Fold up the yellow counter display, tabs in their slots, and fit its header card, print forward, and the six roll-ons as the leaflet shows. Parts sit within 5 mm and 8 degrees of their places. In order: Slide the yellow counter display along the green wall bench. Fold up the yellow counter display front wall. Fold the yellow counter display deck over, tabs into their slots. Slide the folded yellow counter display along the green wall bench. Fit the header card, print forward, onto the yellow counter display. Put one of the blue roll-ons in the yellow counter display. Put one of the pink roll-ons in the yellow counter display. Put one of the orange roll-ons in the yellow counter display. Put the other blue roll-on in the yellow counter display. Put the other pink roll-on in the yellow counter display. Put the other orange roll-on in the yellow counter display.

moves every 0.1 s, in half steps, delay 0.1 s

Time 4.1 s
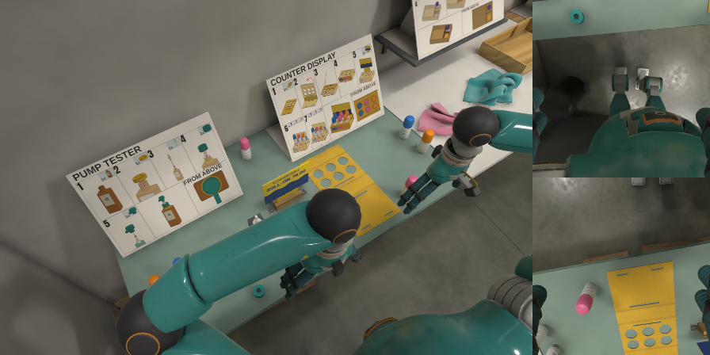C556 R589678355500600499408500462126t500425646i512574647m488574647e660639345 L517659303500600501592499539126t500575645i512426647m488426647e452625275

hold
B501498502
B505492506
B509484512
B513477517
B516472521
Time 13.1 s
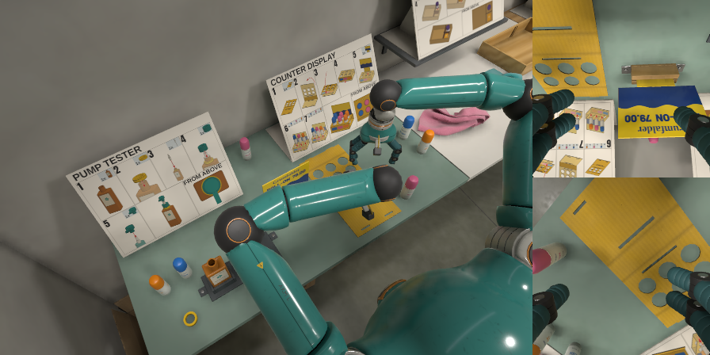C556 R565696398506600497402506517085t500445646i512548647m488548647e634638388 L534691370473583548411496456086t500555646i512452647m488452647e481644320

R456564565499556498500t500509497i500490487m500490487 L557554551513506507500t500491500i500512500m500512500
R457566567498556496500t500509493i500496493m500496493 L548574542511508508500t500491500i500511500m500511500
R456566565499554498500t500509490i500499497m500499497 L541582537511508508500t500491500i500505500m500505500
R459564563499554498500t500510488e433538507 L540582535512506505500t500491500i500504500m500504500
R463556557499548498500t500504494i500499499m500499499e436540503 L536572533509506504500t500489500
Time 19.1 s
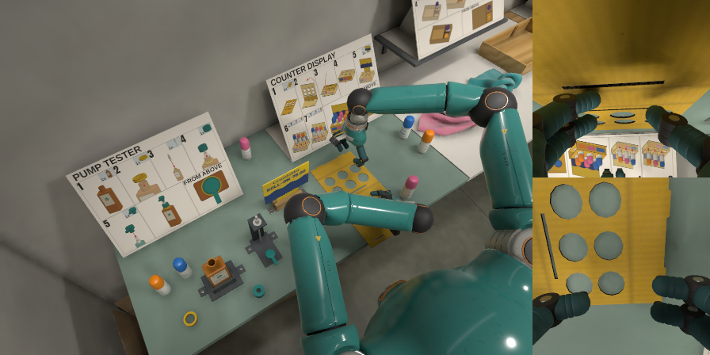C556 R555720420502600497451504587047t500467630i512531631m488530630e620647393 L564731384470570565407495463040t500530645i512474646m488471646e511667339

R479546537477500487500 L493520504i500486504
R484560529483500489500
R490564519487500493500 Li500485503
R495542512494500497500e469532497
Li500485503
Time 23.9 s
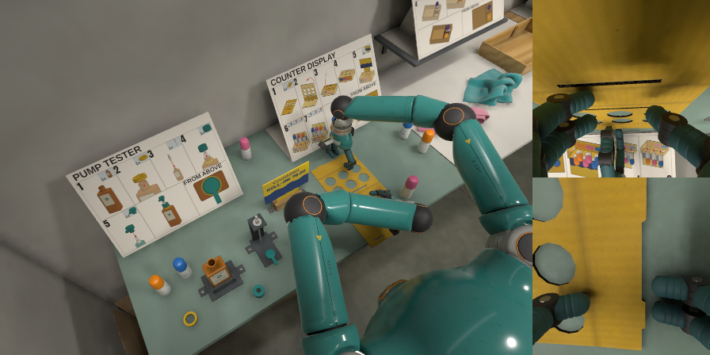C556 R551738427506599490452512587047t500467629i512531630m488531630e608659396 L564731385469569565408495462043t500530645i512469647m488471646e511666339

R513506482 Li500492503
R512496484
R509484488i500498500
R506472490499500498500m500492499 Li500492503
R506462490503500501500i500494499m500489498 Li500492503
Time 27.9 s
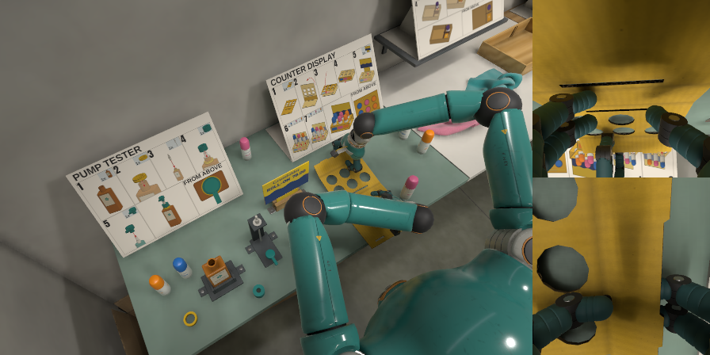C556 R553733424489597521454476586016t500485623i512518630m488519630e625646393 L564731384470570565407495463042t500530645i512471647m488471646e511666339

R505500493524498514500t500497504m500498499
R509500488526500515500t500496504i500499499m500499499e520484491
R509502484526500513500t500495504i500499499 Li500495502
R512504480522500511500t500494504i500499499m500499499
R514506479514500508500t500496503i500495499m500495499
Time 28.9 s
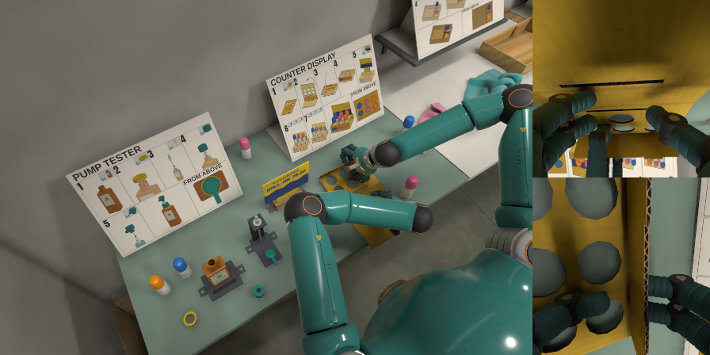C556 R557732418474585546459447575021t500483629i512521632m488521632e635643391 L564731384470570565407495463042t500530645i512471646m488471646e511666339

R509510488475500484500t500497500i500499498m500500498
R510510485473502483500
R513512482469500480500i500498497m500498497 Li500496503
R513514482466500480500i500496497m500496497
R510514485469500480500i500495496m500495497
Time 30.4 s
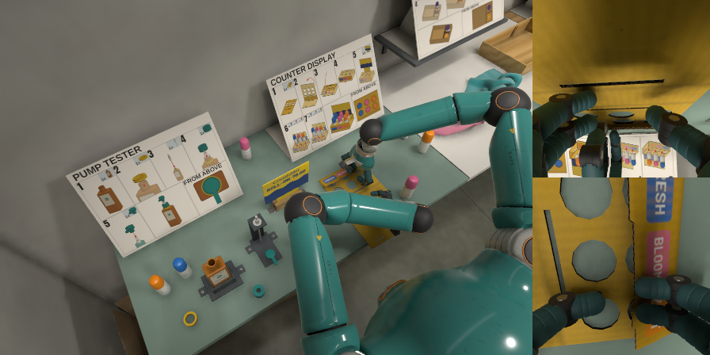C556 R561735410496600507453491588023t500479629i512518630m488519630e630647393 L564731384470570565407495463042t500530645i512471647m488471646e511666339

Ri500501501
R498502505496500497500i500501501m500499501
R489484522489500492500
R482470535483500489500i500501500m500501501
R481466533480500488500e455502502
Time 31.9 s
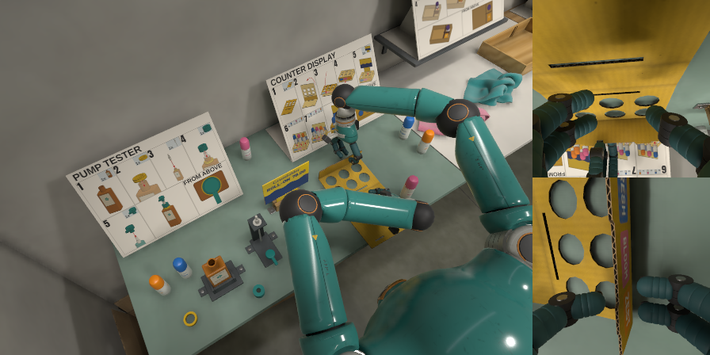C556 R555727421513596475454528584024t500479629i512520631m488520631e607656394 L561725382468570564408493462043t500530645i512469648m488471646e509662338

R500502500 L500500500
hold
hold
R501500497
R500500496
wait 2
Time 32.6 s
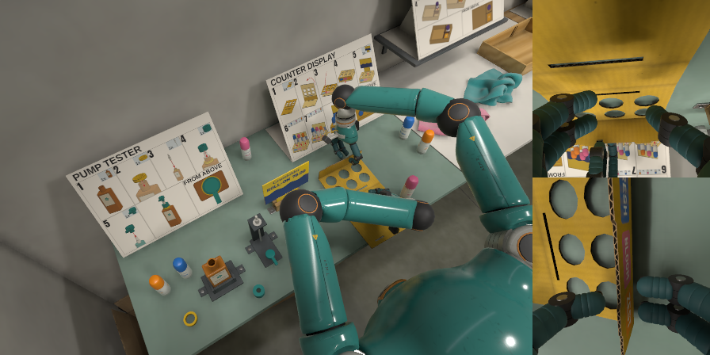C556 R555727421513596476454528584024t500479629i512520631m488520631e608655395 L561725382468570564408493462042t500530645i512471647m488471646e509662338

Rt500499500i500501500 L499502498500502500500t500501500i500499500m500499500
R498502496t500491501i500509500m500509500 L497502490498514496500t500509500i500490500m500490500
R493502492499500498500t500485505i500517507m500517507 L496500484499526494500t500518500i500482500m500482500
R491500491496500497500t500482512i500523516m500523515 L496500480498532492500t500524500i500476500m500476500
R493500490t500481514i500519513m500519513 L497500477496532493500t500522500i500477500m500477500
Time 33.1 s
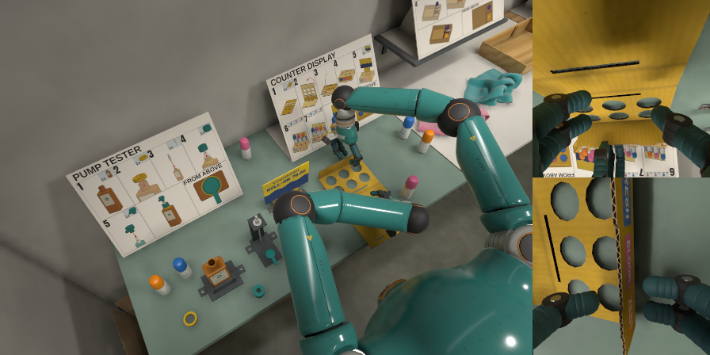C556 R554727420513596475454528584039t500471631i512528633m488528633e607655394 L561725381476571566404494472058t500538646i512463647m488463647e504661337

R494502489497500499500i500511507 L497500477497532495500t500515500
R493502490497500499500i500505502m500505502 L497500479499532494500
R493502490496500497500m500502501 L497500479498532492500
R492500489 L496500480498532492500e448496471
R492500489497500499500t500499500 L497500479498532492500
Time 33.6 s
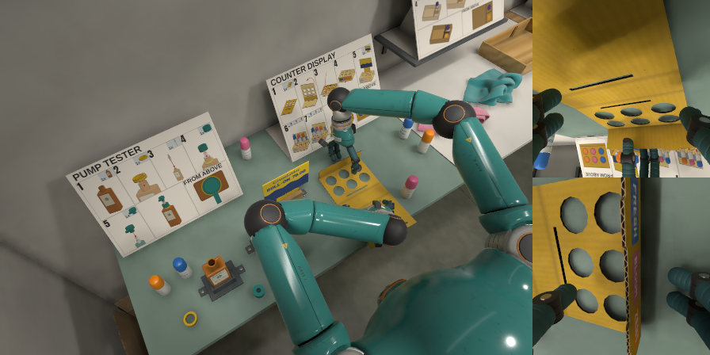C556 R552727417515595472455531583079t500452646i512548646m488548646e605656394 L561725375501573568400500502103t500561646i512441647m488441647e489661331

R491500487496500497500 L497500479497532495500
R489500488496500497500 L496500480497532495500
R489502488496500497500t500499500e481498494 L496500480496532493500
R491502487496500497500 L496502480496532493500
R491500487496500497500 L496502480498532492500
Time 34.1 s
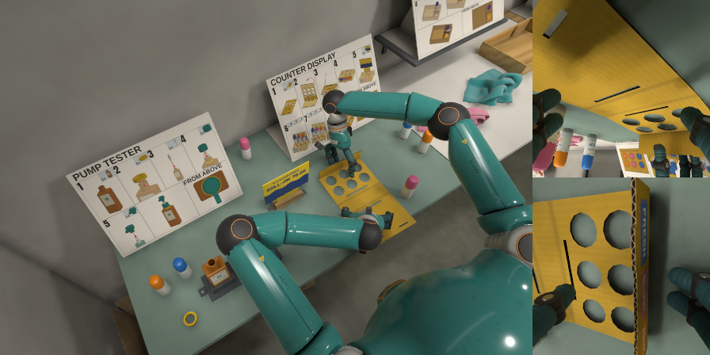C556 R550727414516594470455534583080t500451646i512548646m488548646e601657393 L561725369523574563404505529103t500561646i512440647m488440647e475661322

R490500490 L497500479498532492500
R490500490497500499500 L498500480496532493500
R492500489497498499500 L497500481497534495500
R493502490496498497500 L497500481499532494500e481472469
R493502490496500497500 L498500480498532492500e488468474
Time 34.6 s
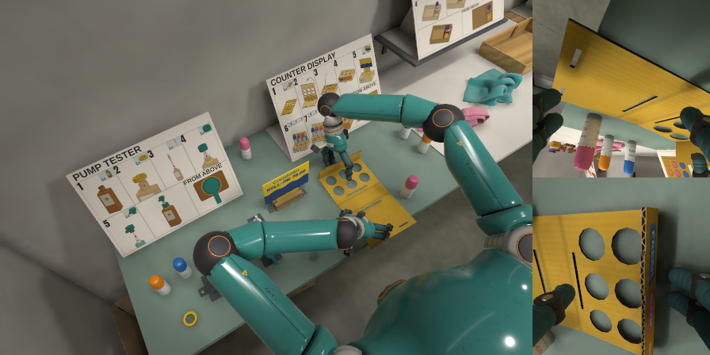C556 R547727411518593467455537581081t500451646i512548646m488548646e598657393 L560725363548573549420512559103t500561646i512440647m488440647e465660312

R493500490 L498502480496532493500
R493498492497500499500 L497506481497532495500
R495504491 L498514483497528495500e504480495
L498518492500518496500
L500526496
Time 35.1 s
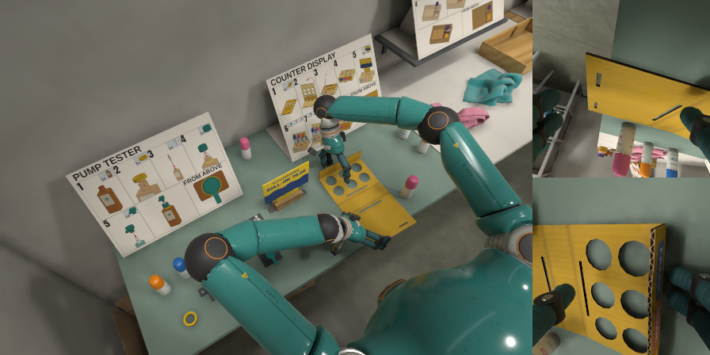C556 R545727409520591465456540580081t500451646i512548646m488548646e596658392 L560726358562571533439518578103t500561646i512440647m488440647e464651308

L501528497
L502526499
L501522497
hold
Lt500501500
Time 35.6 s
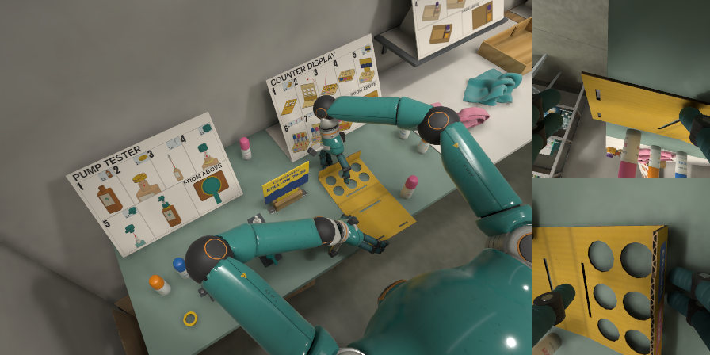C556 R545727408520592465456540580081t500451646i512548646m488548646e596658392 L560731357565569531444516581102t500560646i512440647m488440647e463655309

hold
Lt500502500
L503518496t500503500
hold
R499500503 Lt500504500
hold
R499500503
hold
Lt500505499
R500506500
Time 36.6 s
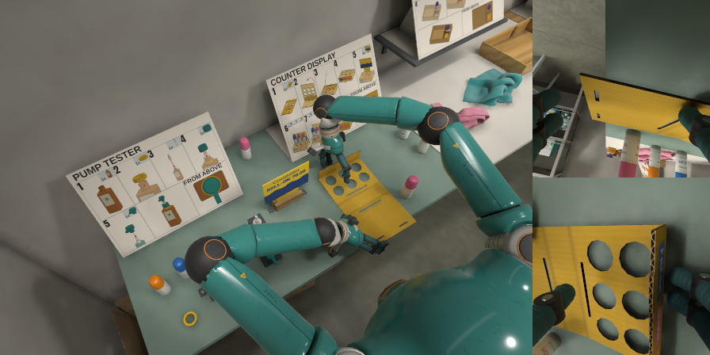C556 R545727408519592465456540580081t500451646i512548646m488548646e596658392 L560731357565570531444515582102t500559646i512440647m488440647e463656309

R501514497496500497500
R504518491
R510510481 Lt500505500
R514500479
R506496490 Lt500506500
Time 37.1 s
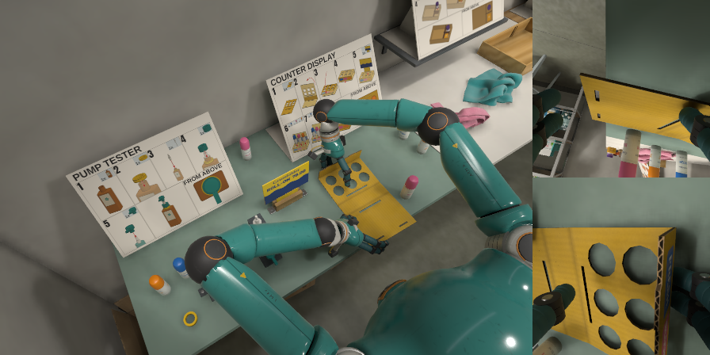C556 R546729406521591463456542579081t500451646i512549646m488549646e597659392 L560731357565570531444515582102t500560645i512440647m488440647e463656309

R502484499
R503464496
R503450489
R498454480499502498500
R494462476501502497500 Lt500506499
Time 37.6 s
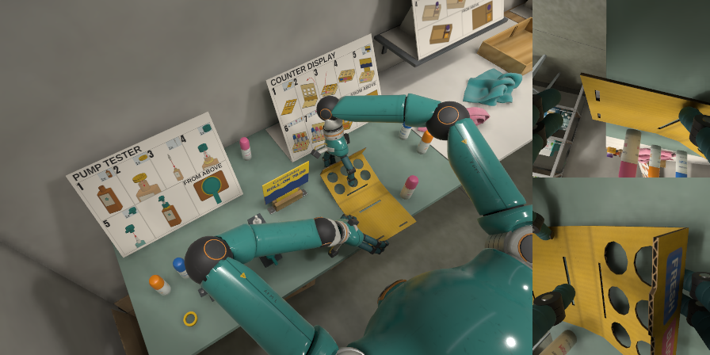C556 R547722403520591463456542580081t500451646i512549646m488549646e601654392 L560731357565570531444515582102t500560646i512440647m488440647e463656309

R492466473501502497500e500470488
R493464470503506496500m500499500 Lt500507499
R493466467503510494500i500499501
R493470463503512494500m500498501
R492472461503514494500i500499500
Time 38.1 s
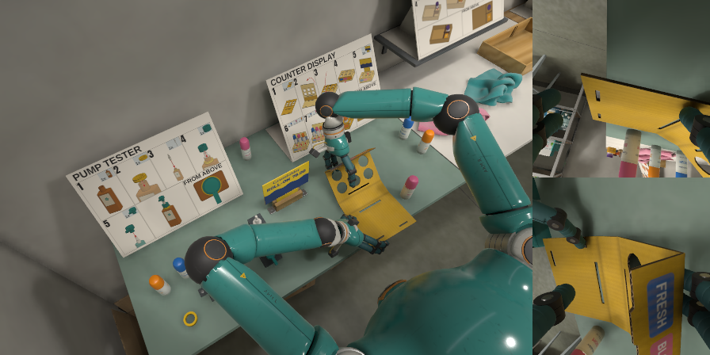C556 R546713396522591464461542582081t500451646i512549646m488550646e601647390 L560731357565570531444515582103t500560646i512440647m488440647e463656309

R496472463502516495500m500496501
R504476466501518497500m500496500
R510482467503518501500m500496500
R512484468503518501500m500496500e530470493
R513486470503520501500i500498500
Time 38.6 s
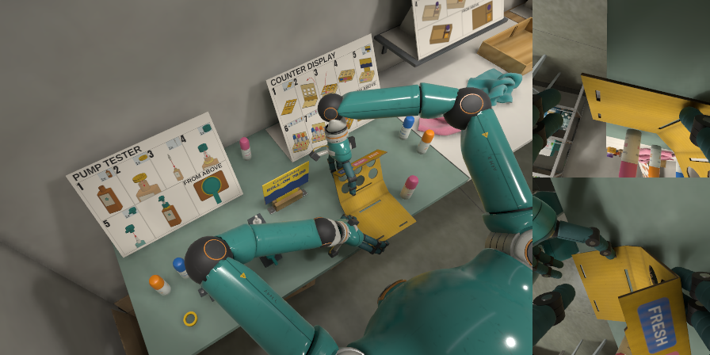C556 R545706385520591464475541588081t500451646i512549646m488549647e605640388 L560731357565570531444515582103t500560646i512440647m488440647e463656309

R514490472503520505500m500497500 Lt500508499
R516496471503518510500 Lt500508498
R516496471503516510500e551498506
R518498470500514513500e558506510
R523506467497512520500
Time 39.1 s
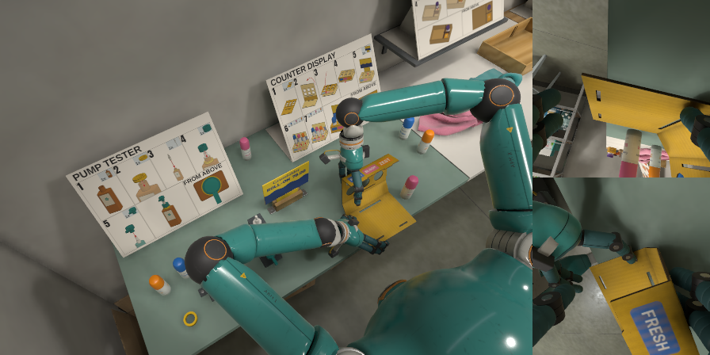C556 R549702376508593465490536593080t500451646i512549646m488546647e617635387 L560731357565570531444515582103t500561645i512440647m488440647e463656309

R527508462495506523500m500502500 Lt500507499
R531508460493498524500i500497501
R536512462491492525500
R536518462491488525500i500496501m500504500
R537524464490484524500
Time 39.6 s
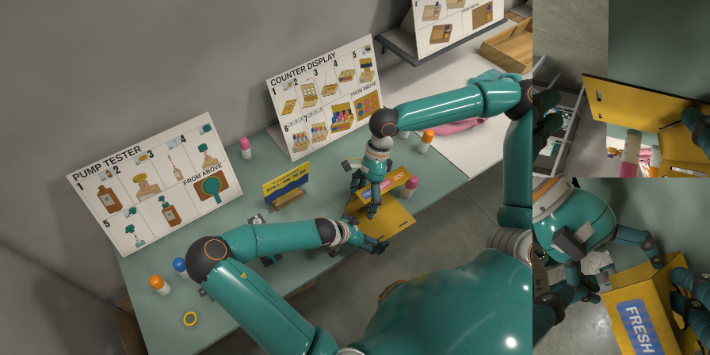C556 R556703365487592462485536592080t500451646i512550647m488545647e637638388 L560731357565570531444515582104t500561645i512440647m488440647e463656309

R535528465491480521500i500496500m500506500
R533532468492478518500m500507500e542524498
R529534473495476516500m500509500
R524536478496476514500i500495500m500510500 Lt500506500
R521538484497476511500m500511500
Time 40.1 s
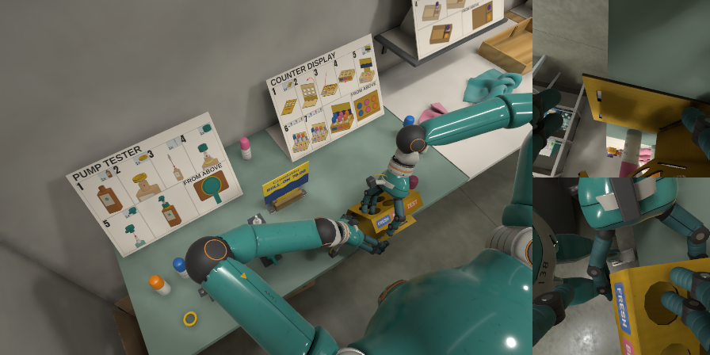C556 R565709355476586455462535586079t500451646i512549647m488543647e651644387 L560731357565570531444515582104t500562645i512440647m488440647e463656309

R519538489499478507500i500495500m500511499
R515534494500480504500m500511499
R508526498499484503500i500500501 Lt500506499
R503516501i500503500
hold
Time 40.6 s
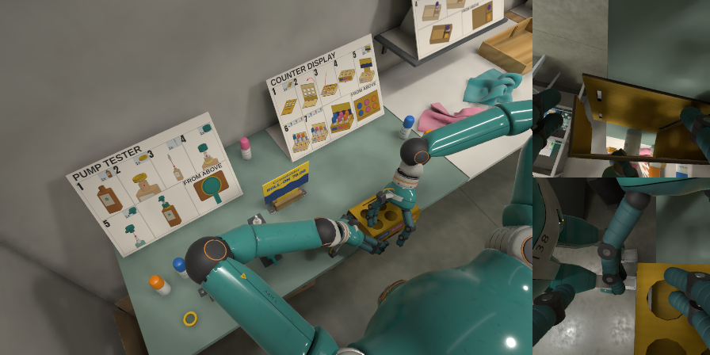C556 R570717351479584450445531577080t500451646i512545647m488550646e654649388 L560731357565570531444515582104t500561646i512440647m488440647e463656309

Rm500504500
Rm500503500
Ri500501500m500502500 Lt500503499i500506501
Rm500501500
Rm500501500 Li500506501
Rm500499500 Li500506501
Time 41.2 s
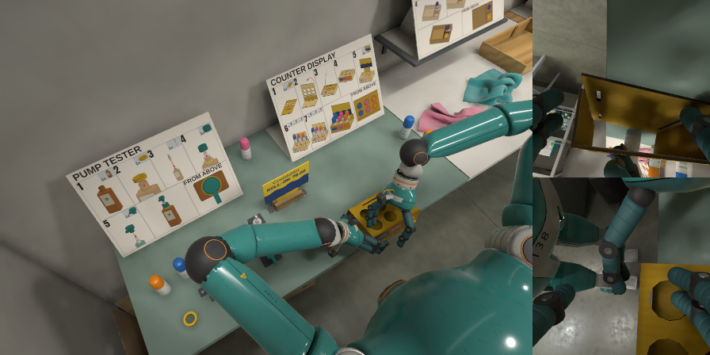C556 R570718351479584450444531577082t500451646i512548647m488552646e654649388 L560731357565570531444515582101t500560645i512444648m488440647e463656309

Lt500504500i500506501
Lt500502500i500506501
Rm500499500 Li500506500
Li500506500
Lt500503500i500506500
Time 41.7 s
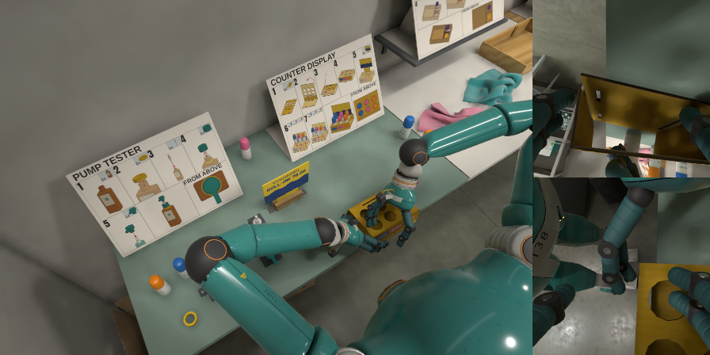C556 R570718351479584450444531577081t500451646i512548647m488550646e653649388 L560731357565570531444515582097t500560645i512451649m488440647e463656309

Li500506500
Li500506500
Lt500502500i500506500
Rm500499500 Li500506500
Li500506500
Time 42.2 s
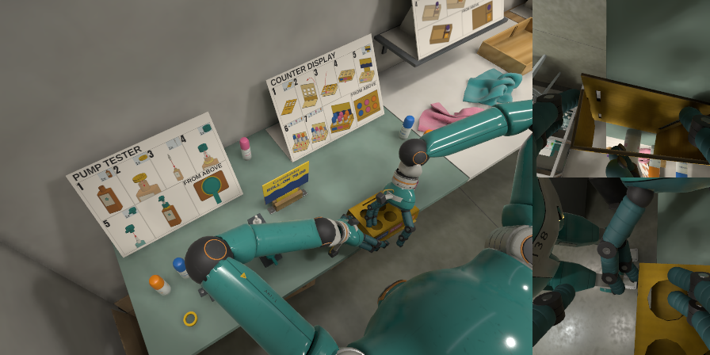C556 R570718351479584450444531577081t500451646i512548647m488549646e653649388 L560731357565570531444515582093t500560646i512459649m488440647e463656309

R499502503i500501500
R498504505
R498504505 Li500502500
hold
Ri500502500
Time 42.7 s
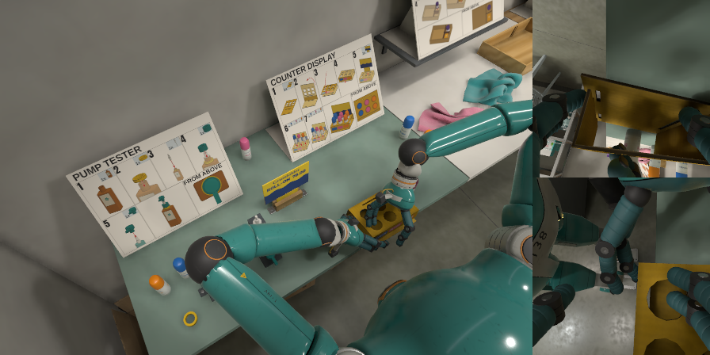C556 R570718351479584450444532576080t500451646i512547647m488548646e653649388 L560731357565570531444515582091t500560646i512463649m488440647e463656309

Li500502500
Rm500501500 Li500503500
R499502503 Lt500501500i500504500
Ri500503500
hold
Lt500502500i500502500
Li500501500
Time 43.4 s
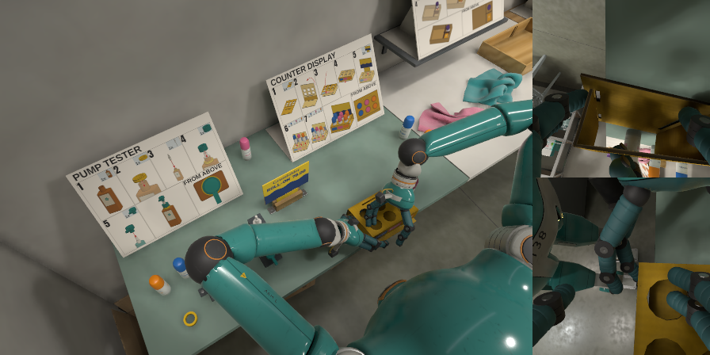C556 R570718352479584450444532577080t500451646i512548647m488548647e653649388 L560731357565570531444515582089t500559646i512465649m488440647e463656309

hold
hold
Li500502500
hold
hold
R497504504
R497506506
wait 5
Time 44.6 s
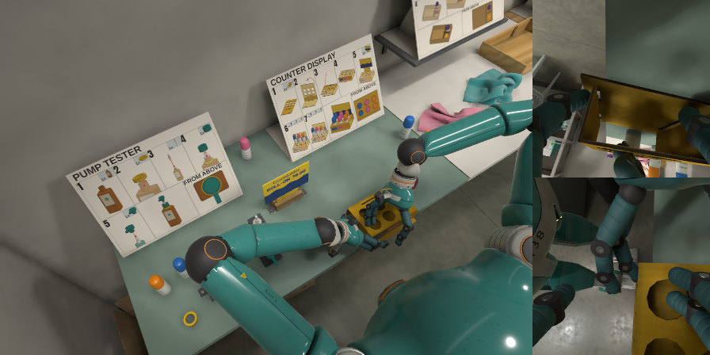C556 R570719352479584450444532577080t500451646i512548647m488548647e653650389 L560731357565570531444515582089t500559646i512466649m488440647e463656309

hold
hold
hold
hold
hold
hold
hold
Rm500502500
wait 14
Ri500501500
hold
hold
hold
hold
hold
hold
hold
hold
hold
hold
hold
hold
Rm500502500
hold
hold
hold
hold
hold
R499504503i500500501
R499508503
R499512503
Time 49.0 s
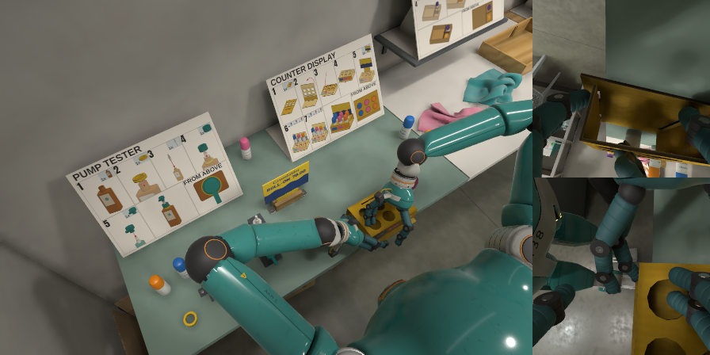C556 R569719352479584450444532577081t500451646i512548647m488548647e653650389 L560731357565570531444515582089t500559646i512466649m488440647e463656309

Ri500500499
hold
Rm500504500
R501506502499500498500
Ri500501500
R499504503m500505500
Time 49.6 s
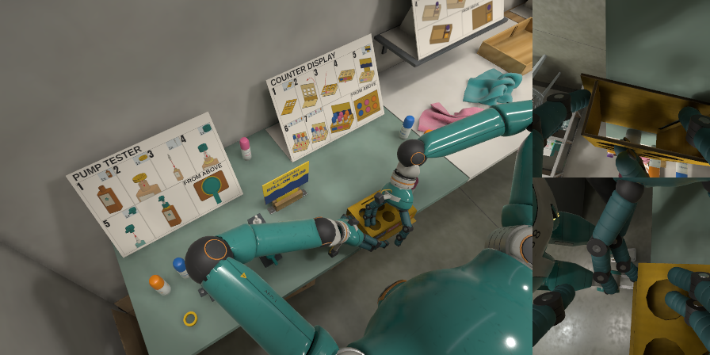C556 R569720352479585451444530577080t500451646i512548646m488547647e653650389 L560731357565570531444515582089t500559646i512466649m488440647e463656309

R497494504
R498482508
R504472516m500505500
R512468523m500501500
R524460532m500498500
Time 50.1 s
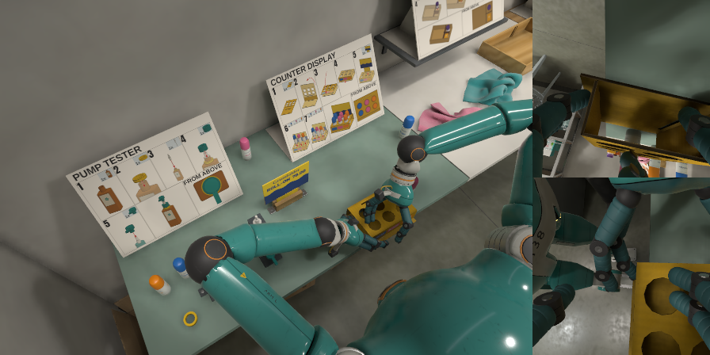C556 R570716354479584451444531577082t500451646i512548646m488551647e654649388 L560731357565570531444515582088t500559646i512466649m488440647e463656309

R532454542m500497500e540492478
R537452546m500497500
R536454544
R522472529
hold
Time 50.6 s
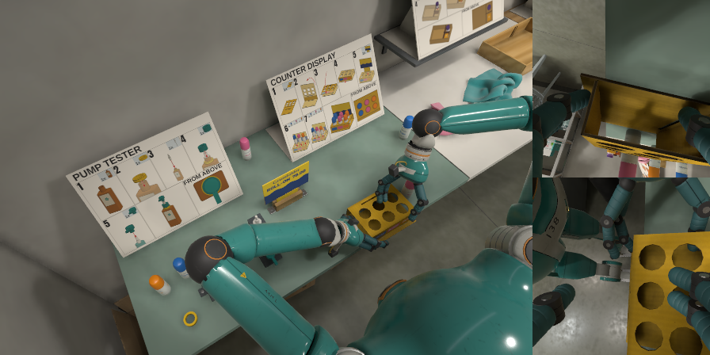C556 R578704364479584450444531577081t500451646i512548646m488549647e664648383 L560731357565570531444515582089t500559646i512466649m488440647e463656309

hold
hold
hold
hold
L498512501
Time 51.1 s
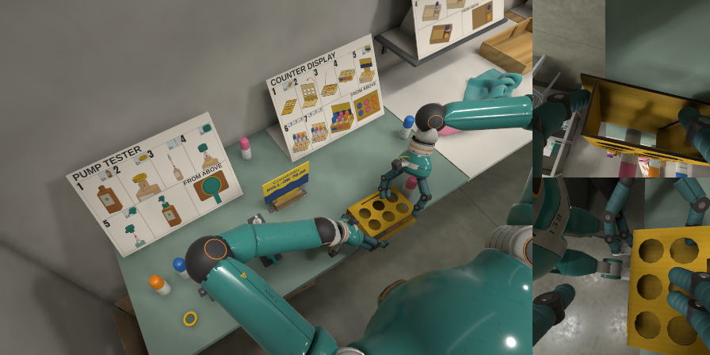C556 R579703365479584450444531577081t500451646i512548646m488548647e664649382 L560731357565570531444515582089t500559646i512466649m488440647e463656309

L495508507
L491508516i500501500
L486510524i500502500
L480510531
L480510534
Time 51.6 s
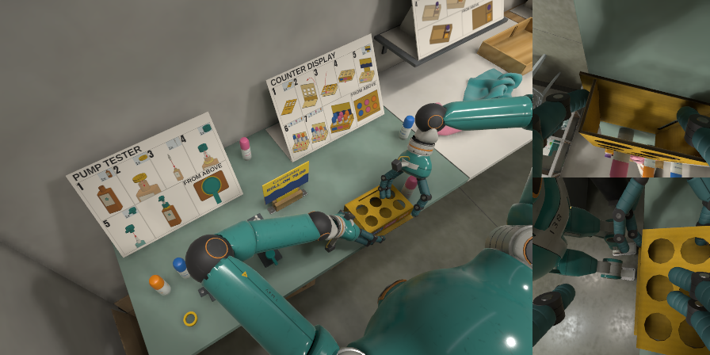C556 R579703365479584450444532577081t500451646i512548646m488548647e664649382 L558731361565570530444516581088t500558646i512466649m488440647e464655309

L480510531
L483510527
L488510516
hold
hold
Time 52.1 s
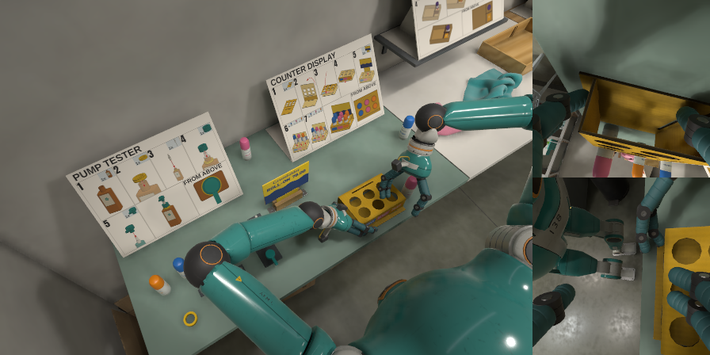C556 R579703365479584450444531577081t500451646i512548646m488548647e664649382 L554731368565570530444516581087t500558646i512465650m488440647e461661309

hold
Rt500499500i500501500m500501500
Rt500492502i500508502m500507502
Rt500483502i500516502m500514502
Rt500480501i500518501m500522500
Rt500483499i500517499m500515499
Rt500490498i500511498m500511498
hold
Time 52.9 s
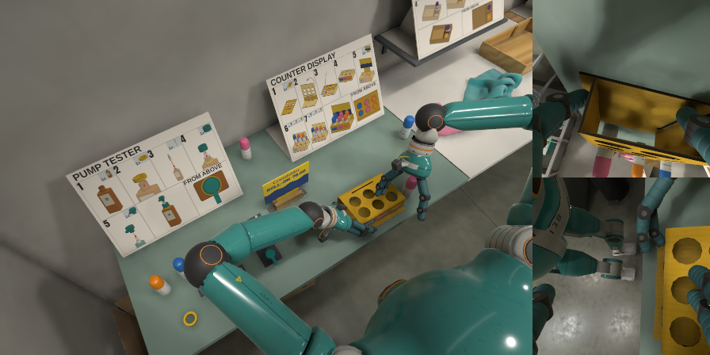C556 R579703365479584450444532577122t500429647i512569648m488569648e664649382 L554731368565570530444516581088t500558646i512465650m488440647e461662308

hold
hold
R522494515t500508500i500491500m500492500 L491496487t500488499i500508497m500508500
R548488531t500512500i500488500m500488500 L478480473t500484499m500512500
R566486542t500511500i500488500m500489500 L463466465493492499500t500484500m500512500e474470448
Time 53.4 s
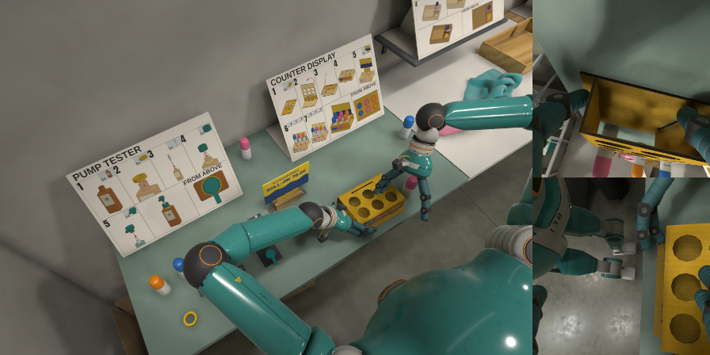C556 R580703365479584450444532576126t500425646i512574646m488573647e666649381 L553731368565570530444517581088t500558646i512466649m488441647e460661307

R575484546t500508499i500489499m500490499 L450460466490482503500t500490500m500512500e476456440
R578482547t500506500i500489500m500489500 L459458479488474507500t500494500m500512500e494444455
R579482548t500506500i500488500m500489500 L473454492487470509500t500492500m500512500e509432470
R579486548t500506500i500487500m500488500 L476450502483472511500t500488500m500512500e520436482
R579484548t500507500i500488500m500489500 L466442512483476514500t500488500m500512500
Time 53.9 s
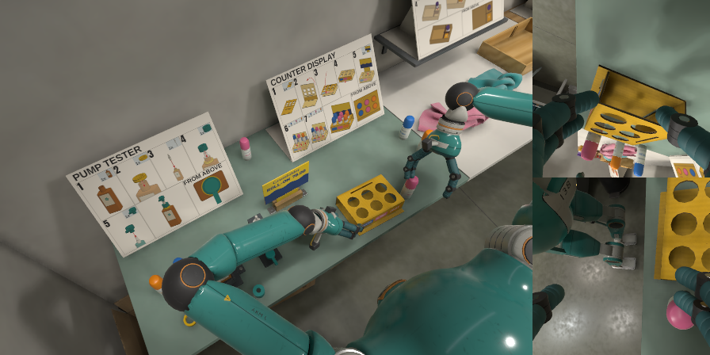C556 R601698378479584450444531577094t500442646i512552647m488553647e679654373 L542720361556575535430521568054t500538646i512473647m488461647e457649295

R579482548t500508500i500488500m500489500 L447442524483492518500t500495500m500511500
R579482548t500508500i500488500m500488500 L430442531482510521500t500496500m500505500
R579482548t500509500i500488500m500488500 L423444526482522521500t500498500i500501500m500501500
R576484547t500509500i500490500m500488500 L422448515482526521500t500492498i500506499m500503499e509490509
R569486542501500497500t500509500i500495500m500495500 L420452503483526523500t500499500i500502500m500502500e513484507
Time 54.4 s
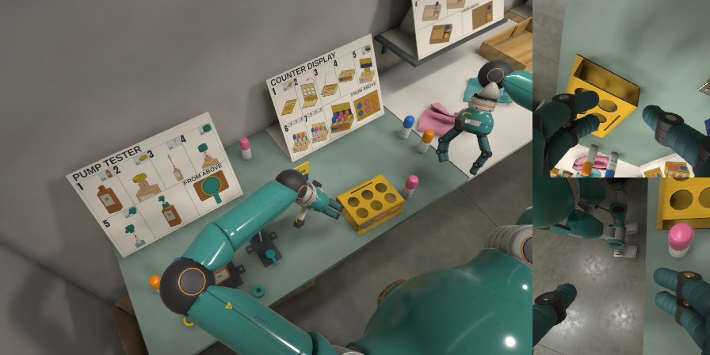C556 R623693391478584450444531577065t500453646i512534647m488536647e686657367 L527704366541588524424518563036t500527646i512473647m488473647e459642293

R555488534t500511500i500496500m500495500 L420454500486524524500e514484508
R531492520t500512500i500498500 L421464522487524526500e525486530
Rt500502499i500497499m500496499 L425472550489526526500
Rt500506498i500494499m500493498 L427478567489526526500
Rt500503499i500499500m500499500 L429480570489524526500
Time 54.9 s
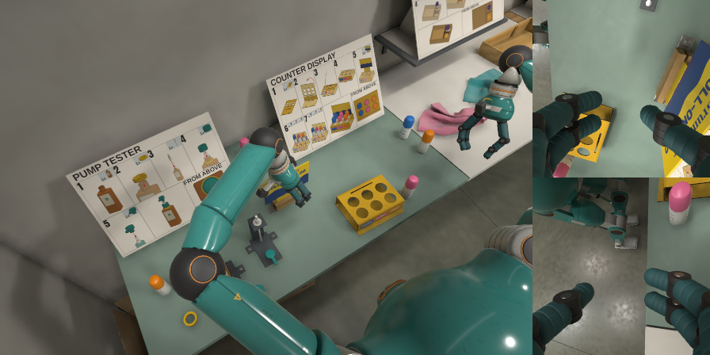C556 R636690398479584450444532577043t500467646i512528647m488528647e686657366 L507693369526596505436513575033t500525645i512475647m488475647e464639299

Rt500509499i500497500m500497500 L437482564491522525500e562502573
Rt500501501i500503501m500503501 L446484552492518523500e561502562
Rt500500501 L467490532496510514500
hold
hold
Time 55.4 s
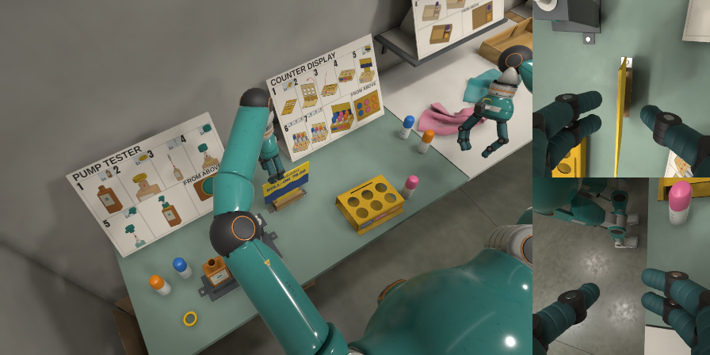C556 R636691398479584450444532577037t500472645i512526647m488526647e686657366 L490687385506600493449509586033t500525646i512475647m488475647e478640316

hold
L505530497501502502500t500496500i500504500m500504500
L511558494t500495500i500505500m500505500
L508560493t500495500i500505500m500505500
R500500500 L504546498t500495500i500505500m500505500e490512499
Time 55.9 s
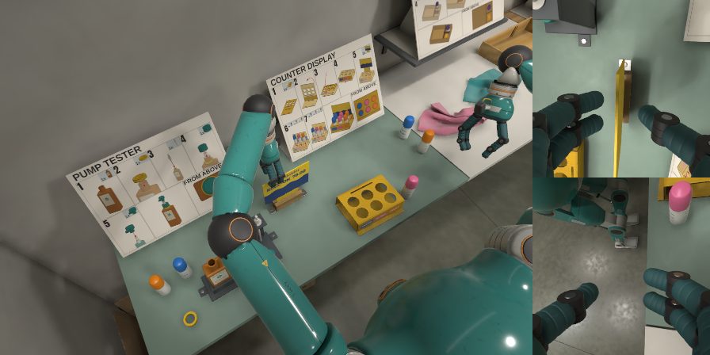C556 R636691398479584450444532577039t500471646i512527647m488527647e686657366 L490692385504600493450508586030t500524646i512477647m488477647e476642315

L502526499t500498500i500502500m500502500
L500510500t500493497i500505498m500506498
Lt500497499i500502499m500502499
L500500500t500494498i500505499m500505499
Lt500500501i500501501m500501501
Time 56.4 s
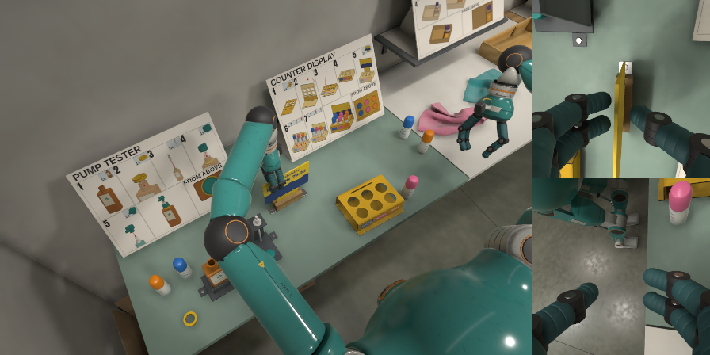C556 R636690398479584450444532577039t500471646i512527647m488527647e686657366 L491700384504600494450508586014t500515644i512484645m488484646e474644315

Lt500499501i500502501m500502501
Lt500499502i500503501m500503501
Lt500497501i500504500m500504500
Lt500496500i500505500m500505500
Lt500495500i500505500m500505500
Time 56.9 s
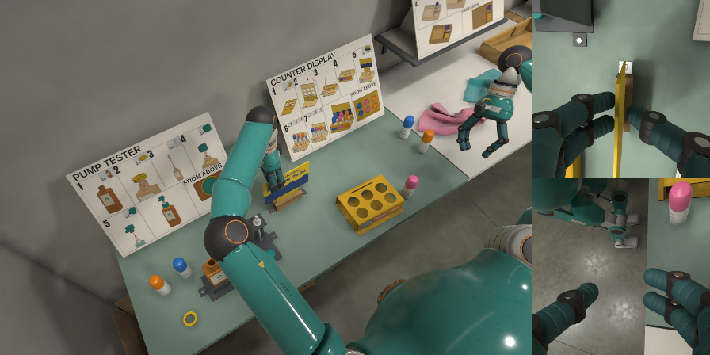C556 R636691398479584450444532577039t500471646i512527647m488527647e686657366 L491700384504600494450508586007t500512645i512488646m488488646e474644315

Lt500495500i500504500m500505500
Lt500496500i500505500m500505500
Lt500496498i500504498m500504498
Lt500487493i500511495m500511495
Lt500478487i500517491m500517491
Lt500476485i500519490m500519490
